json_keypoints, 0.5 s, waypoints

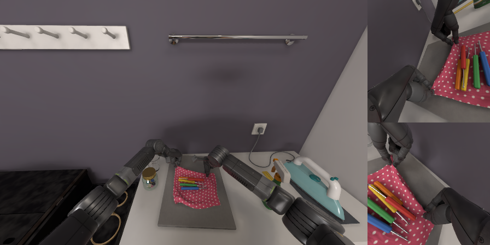R 591 -106 256, -9 -1 -100, 99 9 -9, 0, tips 14 37 126, 16 52 126, 6 45 63, -10 43 56, -22 41 51. L 641 69 257, 4 -4 -100, -62 78 -6, 0, tips 15 -40 125, 16 -53 126, 6 -45 63, -10 -43 56, -22 -42 51. Base. Camera 96 3 821, 89 4 -45, 4 -100 0
{"right": {"points": [601.7, -104.4, 376.0, 581.0, -106.6, 257.4, 600.8, -104.7, 255.6], "thumb": [14.2, 37.5, 125.7], "index": [16.5, 52.0, 125.8], "middle": [6.5, 45.1, 62.6], "ring": [-10.0, 42.7, 56.1], "little": [-21.7, 41.4, 51.2]}, "left": {"points": [636.7, 73.5, 376.8, 635.1, 76.5, 256.4, 647.5, 60.8, 257.5], "thumb": [15.3, -39.5, 124.9], "index": [16.3, -53.2, 126.0], "middle": [6.5, -44.8, 62.8], "ring": [-10.0, -42.9, 56.0], "little": [-21.8, -41.5, 50.9]}, "base": [0.0, 0.0, 0.000]}

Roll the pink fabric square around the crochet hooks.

{"right": {"points": [639.9, -100.0, 375.1, 621.1, -103.3, 256.2, 640.8, -100.2, 254.7], "thumb": [16.4, 57.6, 118.9], "index": [19.9, 33.6, 118.3], "middle": [6.5, 45.1, 62.5], "ring": [-10.1, 42.9, 55.9], "little": [-21.3, 41.4, 51.2]}, "left": {"points": [664.7, 84.8, 375.7, 666.1, 84.0, 255.3, 678.1, 68.1, 257.2], "thumb": [16.2, -56.7, 118.3], "index": [19.1, -36.3, 119.3], "middle": [6.5, -44.5, 63.4], "ring": [-10.2, -43.2, 55.8], "little": [-21.1, -40.7, 51.7]}, "base": [0.1, 0.0, 0.000]}
